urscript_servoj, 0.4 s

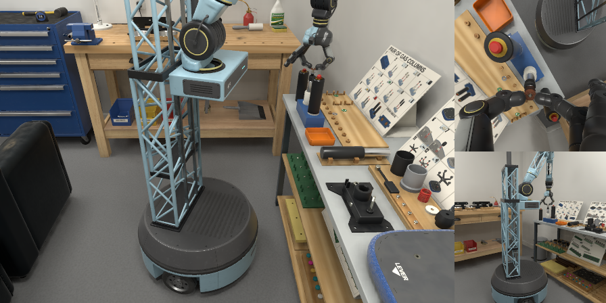R joints 1 25 47 127 -30 39 -97, 449 310 976, 0 0 -100, -96 29 0, 15, tips 0 -20 158, 30 114 166, 0 18 160, -30 114 166. Torso joints 509. Base. Camera 493 -1124 1450, -24 80 -55, 96 29 1
servoj([0.0260, 0.4425, 0.8181, 2.2141, -0.5180, 0.6827, -1.6925])
rq_move(231)
set_thumb([0.000, -0.020, 0.158])
set_index([0.030, 0.114, 0.166])
set_middle([0.000, 0.018, 0.160])
set_ring([-0.030, 0.114, 0.166])
set_torso([0.509])
set_base([0.000, 0.000, 0.0000])

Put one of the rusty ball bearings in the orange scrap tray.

servoj([0.0496, 0.4258, 0.8381, 2.2095, -0.4953, 0.7015, -1.7173])
rq_move(255)
set_thumb([0.000, -0.019, 0.157])
set_middle([0.000, 0.015, 0.159])
set_ring([-0.030, 0.113, 0.166])
